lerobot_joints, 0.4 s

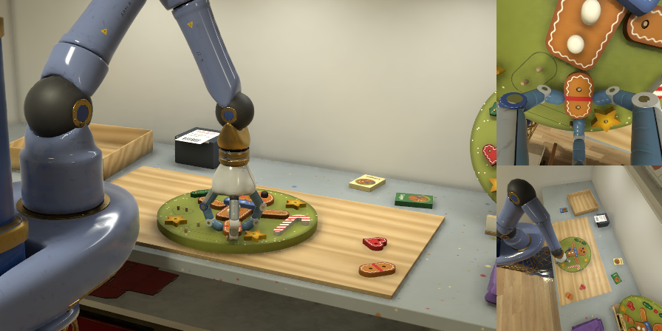R joints 5 39 -33 130 54 25 10, 345 -189 29, 0 0 -100, -4 -100 0, 42, tips 0 -31 132, 25 14 132, -24 14 132. Torso joints 541. Base. Camera -1009 -859 650, 86 41 -30, 43 -90 2
{"j1.pos": 4.9, "j2.pos": 38.9, "j3.pos": -32.5, "j4.pos": 130.2, "j5.pos": 53.5, "j6.pos": 25.1, "j7.pos": 10.0, "grip.pos": 30, "thumb_x.pos": 0.0, "thumb_y.pos": -30.9, "thumb_z.pos": 132.2, "index_x.pos": 25.2, "index_y.pos": 14.3, "index_z.pos": 132.4, "middle_x.pos": -24.3, "middle_y.pos": 13.5, "middle_z.pos": 132.3, "t1.pos": 541.3, "forward.pos": 0.0, "left.pos": 0.0, "turn_left.pos": 0.0}

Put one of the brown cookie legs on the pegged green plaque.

{"j1.pos": 5.1, "j2.pos": 39.0, "j3.pos": -32.3, "j4.pos": 130.2, "j5.pos": 53.7, "j6.pos": 25.0, "j7.pos": 9.8, "grip.pos": 33, "thumb_x.pos": 0.0, "thumb_y.pos": -32.8, "thumb_z.pos": 135.5, "index_x.pos": 27.1, "index_y.pos": 15.3, "index_z.pos": 132.3, "middle_x.pos": -26.2, "middle_y.pos": 14.4, "middle_z.pos": 132.2, "t1.pos": 541.2, "forward.pos": 0.0, "left.pos": 0.2, "turn_left.pos": 0.0}
